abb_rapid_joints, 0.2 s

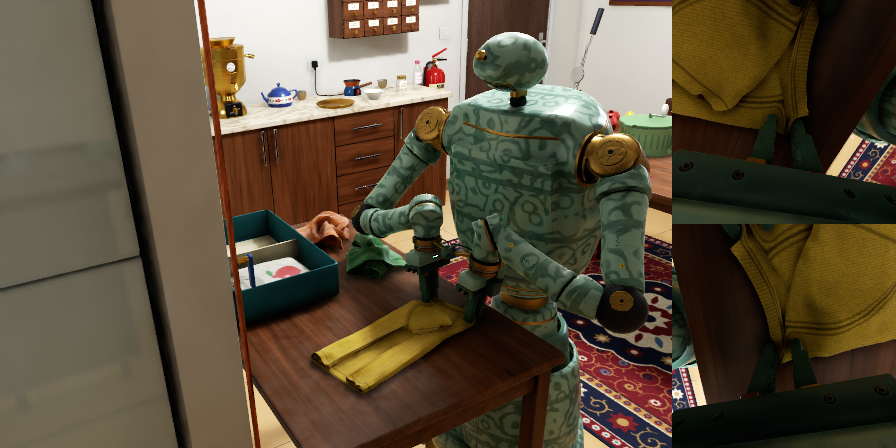R joints 42 26 -64 132 93 -137 43, 318 -65 796, 7 13 -99, 100 0 7, 18. L joints 52 29 -74 132 91 -126 43, 316 64 796, 6 -13 -99, -100 1 -7, 19. Torso joints 261. Base. Camera 1277 771 1520, -58 -72 -38, -76 64 -5
T_ROB_R: MoveAbsJ [42.2,26.3,-64.4,132.2,93.3,-137.2,43.3], vmax, fine, tool0;
T_ROB_R: g_MoveTo 17.7;
T_ROB_L: MoveAbsJ [51.7,29.4,-73.9,132.3,90.9,-125.6,42.7], vmax, fine, tool0;
T_ROB_L: g_MoveTo 18.8;
Set_torso [261.4];
Set_base [0.0,0.0,0.0];

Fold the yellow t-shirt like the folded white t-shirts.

T_ROB_R: MoveAbsJ [42.0,26.2,-63.7,131.2,92.7,-136.5,41.5], vmax, fine, tool0;
T_ROB_R: g_MoveTo 11.9;
T_ROB_L: MoveAbsJ [51.4,29.3,-73.4,131.2,90.1,-124.9,41.6], vmax, fine, tool0;
T_ROB_L: g_MoveTo 11.8;
Set_base [0.0,0.1,0.0];
